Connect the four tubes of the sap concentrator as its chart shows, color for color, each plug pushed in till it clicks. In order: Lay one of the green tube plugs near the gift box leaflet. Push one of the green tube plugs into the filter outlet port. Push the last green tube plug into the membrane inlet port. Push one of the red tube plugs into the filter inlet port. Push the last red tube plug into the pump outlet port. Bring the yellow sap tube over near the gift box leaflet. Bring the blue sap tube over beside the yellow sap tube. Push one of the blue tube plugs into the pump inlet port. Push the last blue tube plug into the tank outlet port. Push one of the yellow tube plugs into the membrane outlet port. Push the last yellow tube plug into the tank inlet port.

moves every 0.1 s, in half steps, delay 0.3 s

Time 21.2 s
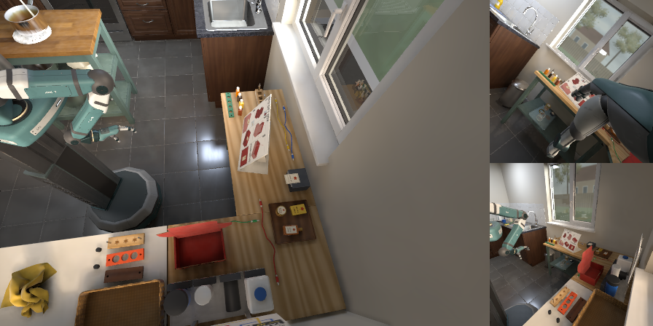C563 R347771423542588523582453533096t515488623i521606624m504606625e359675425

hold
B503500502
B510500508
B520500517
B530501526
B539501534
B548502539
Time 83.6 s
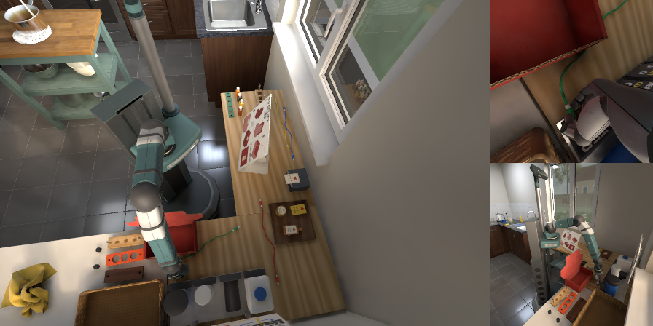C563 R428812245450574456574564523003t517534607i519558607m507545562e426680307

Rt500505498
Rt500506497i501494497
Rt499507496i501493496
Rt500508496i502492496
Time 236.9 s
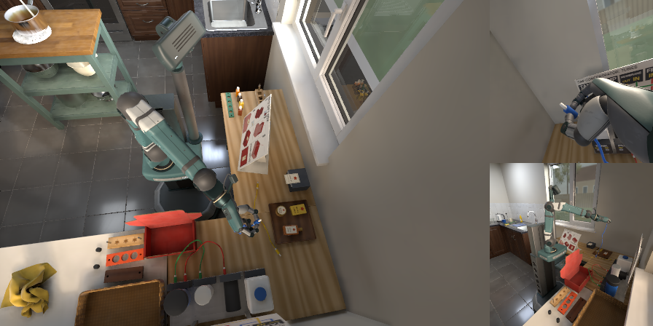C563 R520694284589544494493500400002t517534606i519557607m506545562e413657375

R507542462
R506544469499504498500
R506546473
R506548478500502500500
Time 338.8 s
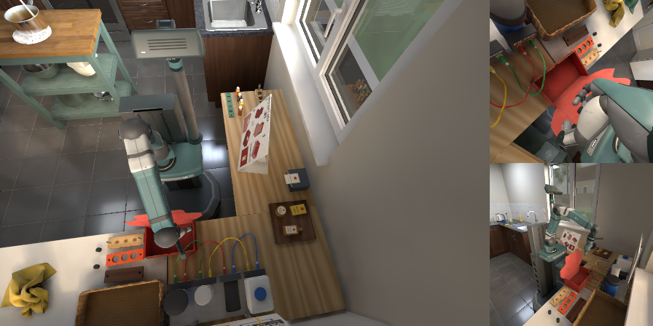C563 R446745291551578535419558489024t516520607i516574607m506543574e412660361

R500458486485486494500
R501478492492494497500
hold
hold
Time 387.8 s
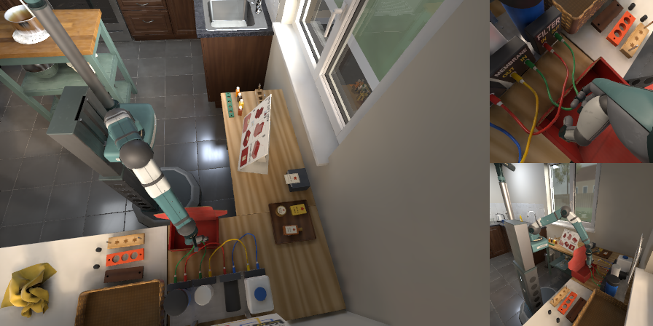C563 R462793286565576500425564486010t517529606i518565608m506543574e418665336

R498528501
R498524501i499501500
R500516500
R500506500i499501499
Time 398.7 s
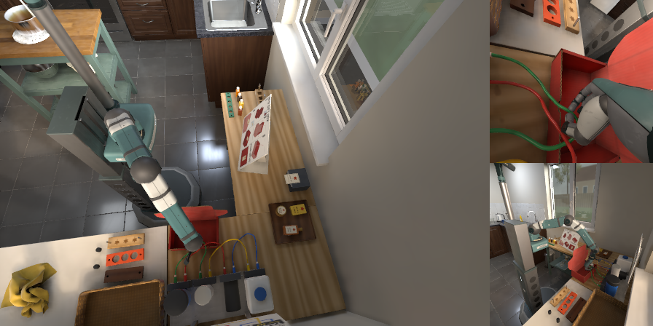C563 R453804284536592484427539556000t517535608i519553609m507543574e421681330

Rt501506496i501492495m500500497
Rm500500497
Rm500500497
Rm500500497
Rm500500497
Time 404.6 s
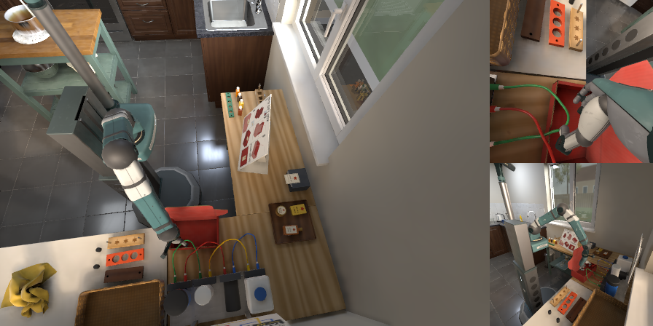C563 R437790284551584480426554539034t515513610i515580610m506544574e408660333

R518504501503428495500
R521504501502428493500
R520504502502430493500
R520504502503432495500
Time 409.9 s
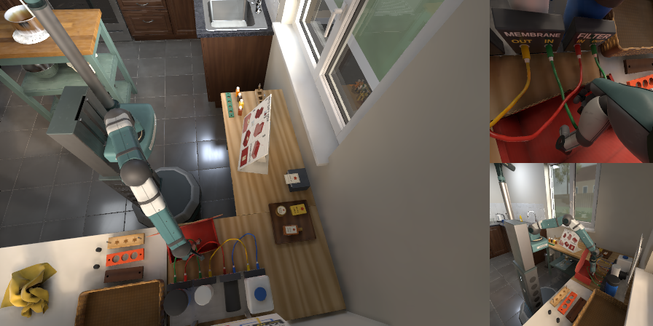C563 R452802281539578548441562448034t515513610i515580610m506544574e415679327

R496498508
R497498510500498500500
R497498510
R498496507
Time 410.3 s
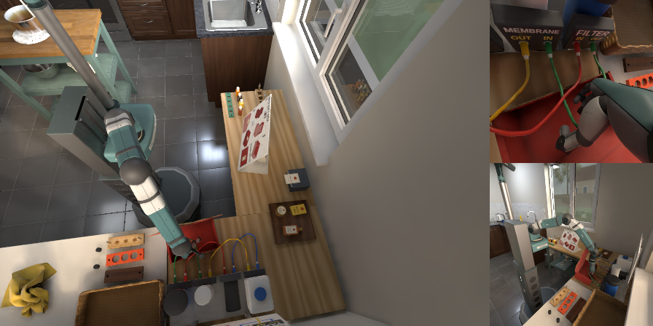C563 R451801283539578548441562448034t515513610i515580610m506544574e414677328

R498492507
R497478505
R495464504
R494458502
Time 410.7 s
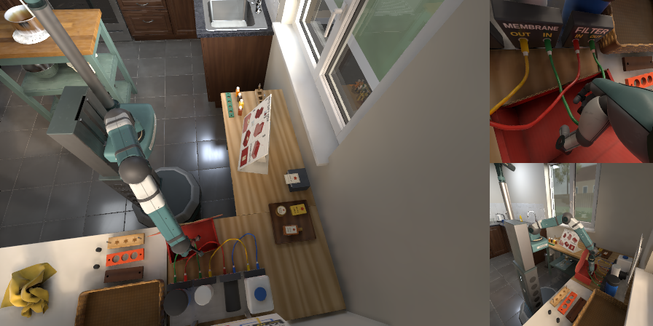C563 R451800285539578549442562447034t515513610i515580610m506544574e414675328

R495456504
R497458502
R497462502
R498478501
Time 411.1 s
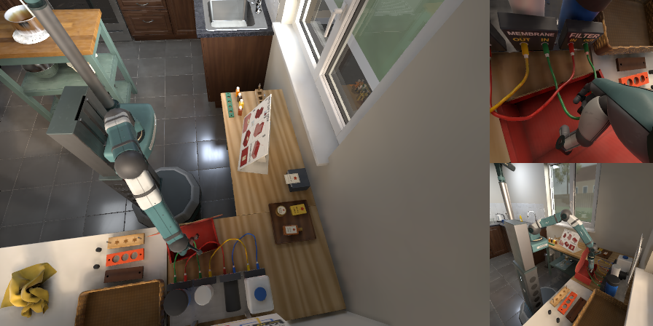C563 R450792286539578549442562447034t515513610i515580610m506544574e413668331

hold
R500500500
hold
R500500500500502500500
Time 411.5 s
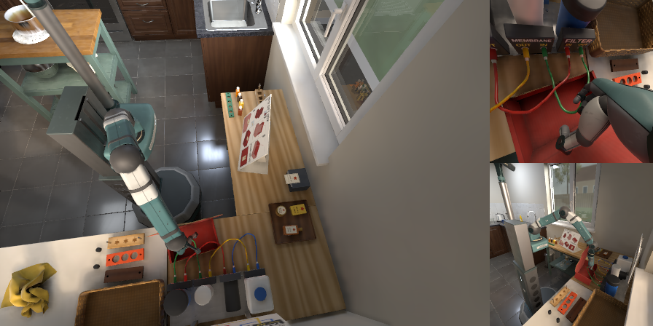C563 R449787286539578549442562447034t515513610i515580610m506544574e412665332

R500500500
hold
hold
R500478490499498498500
R500452477495498497500
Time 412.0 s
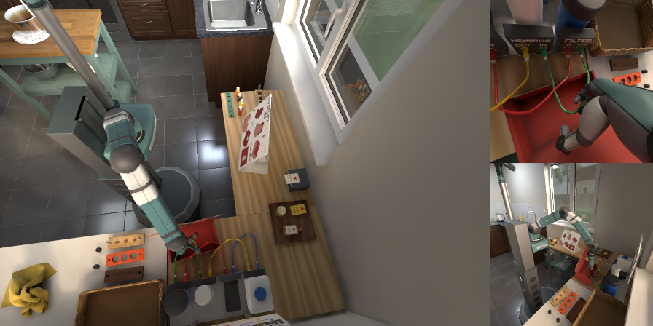C563 R449787286539578548441562448034t515513610i515580610m506544574e412665332

R500426467491496495500
R498408466489492493500
R499388470488486494500
R500378477488480494500
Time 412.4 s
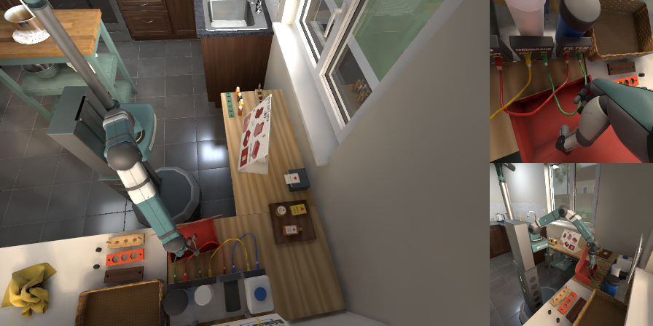C563 R449778282540579546443561445034t515513610i515580610m506544574e409660334

R499372483488478494500
R498372491489476496500
R500380516488470497500
R500394546488466497500
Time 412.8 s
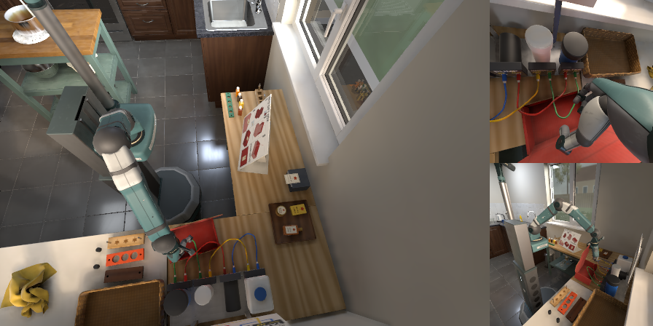C563 R449752276538581544454558432034t515513610i515580610m506544574e403647342

R503428584490466497500
R503466614493466501500
R503490627496466501500
R502498628496466501500
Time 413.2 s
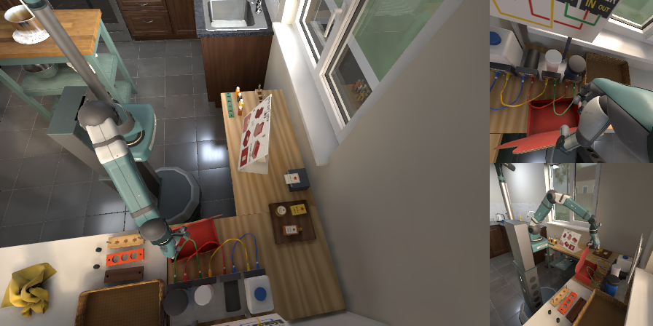C563 R448730285530585544473552419034t515513610i515580610m506544574e397633356

R503502630496464501500
R504510629496464501500
R503536617496464501500
R501568598496466501500
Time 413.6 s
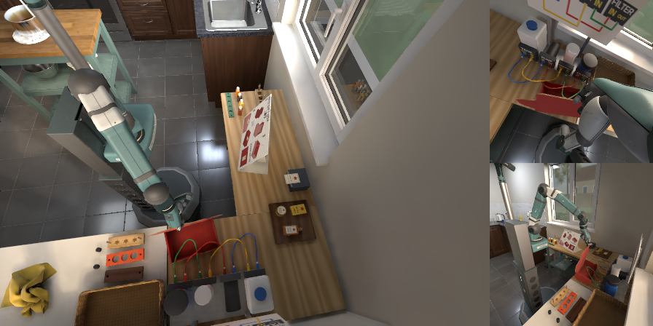C563 R448729313518587547496548412034t515513610i515580610m506544574e391624374

R499600564496474501500
R499620534496484498500
R498628517496488498500
R497628512496488498500
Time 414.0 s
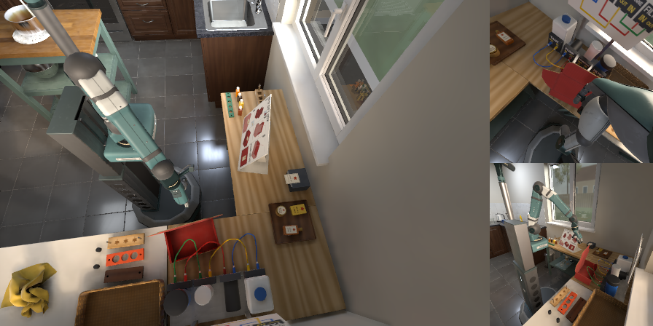C563 R447742333506588546517545412034t515513610i515580610m506544574e391622379

R494628512494488499500
R492624509493490498500
R490610503491494495500
R486594495487498490500
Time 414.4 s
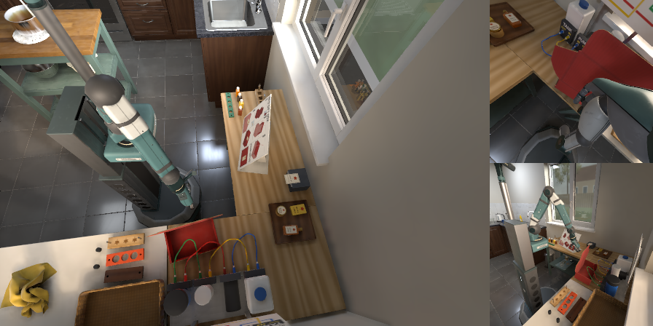C563 R446770336502590544526542413034t515513610i515580610m506544574e406632365

R485576491486502488500
R485560487485504487500
R484552482482506484500
R480548480481508482500
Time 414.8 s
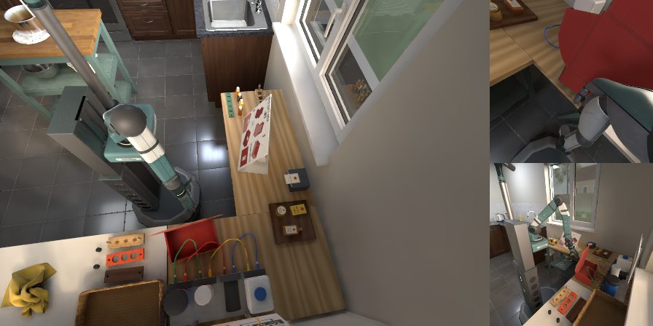C563 R444791336507593537531533411034t515513610i515580610m506544574e418647352

R480546480478508482500
R478546479477508480500
R481542479479508483500
R484534482483508485500
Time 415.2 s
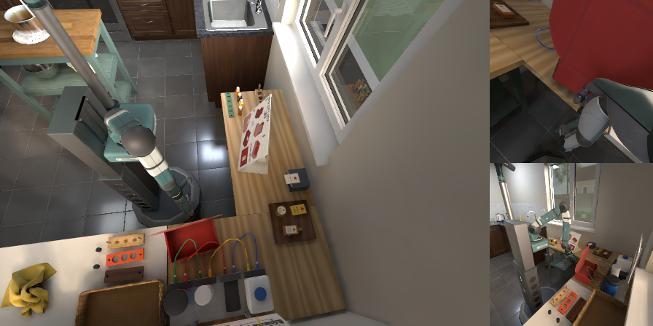C563 R441802332520595523529517406034t515513610i515580610m506544574e422660342

R490518490490504490500
hold
R499500498
R500500500500500500500
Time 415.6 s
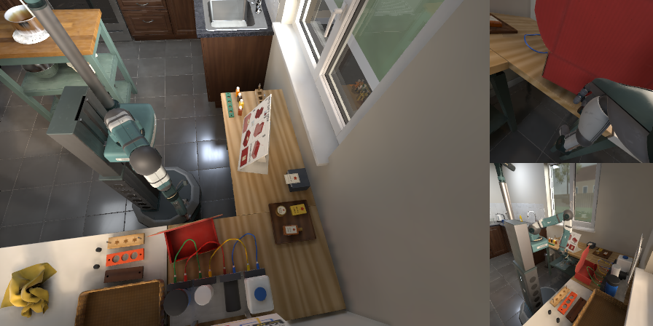C563 R438809328531595510525502403034t515513610i515580610m506544574e423674335

R500500500
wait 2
R502502493
R503502488500502500500
R505504486
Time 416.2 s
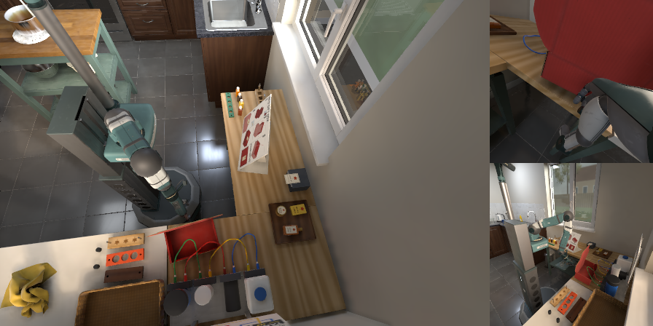C563 R438809328531595510525502403034t515513610i515580610m506544574e423674335

R506504485
R504510489
R503514495
R503516498
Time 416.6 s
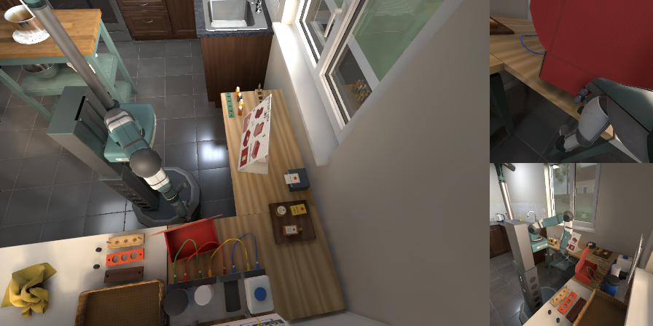C563 R439810325531595509525502403034t515513610i515580610m506544574e422674334

R503516498
R503516498
R503516498
R503516498
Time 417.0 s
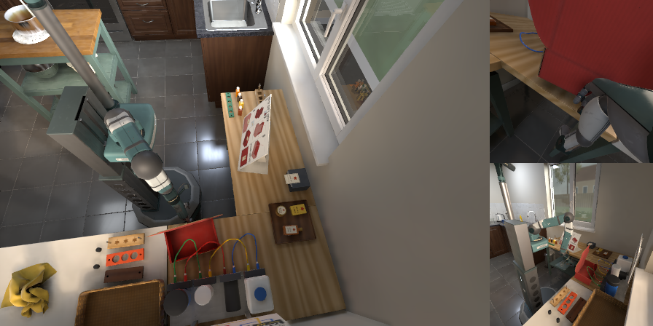C563 R440813324531595509525502403034t515513610i515580610m506544574e423678333

R503516498
R503514498
R503512498i500501500
hold
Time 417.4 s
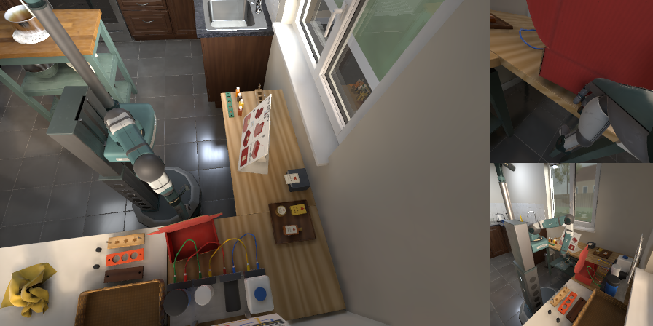C563 R440817324531595509525502403034t515513610i515580610m506544574e424681333

hold
hold
hold
hold
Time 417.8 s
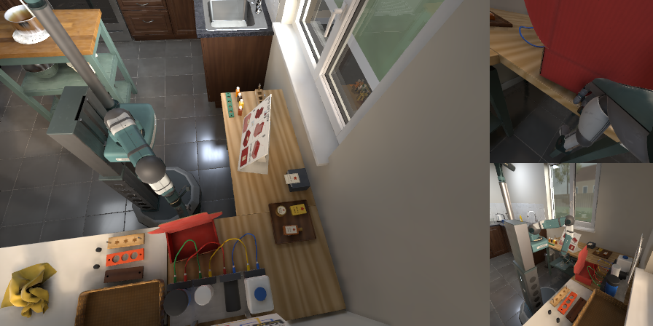C563 R441819323531595509525502403034t515513610i515580610m506544574e424683332

R503502498
R506506495
R508506494i500502500
R509504493500498500500
R509502493
R509500493
R511500491
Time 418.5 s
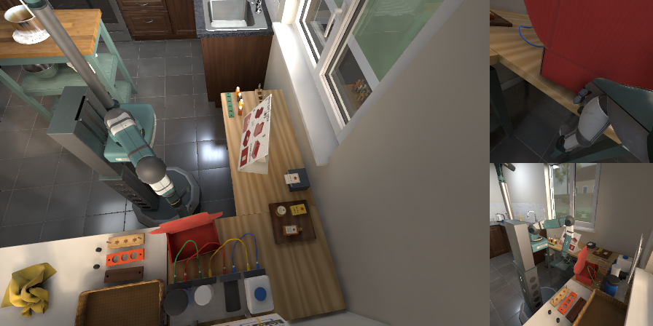C563 R442820322531595510525502403034t515513610i515580610m506544574e424684332

R511498491
R512498493500498500500
R512498493
R511498491
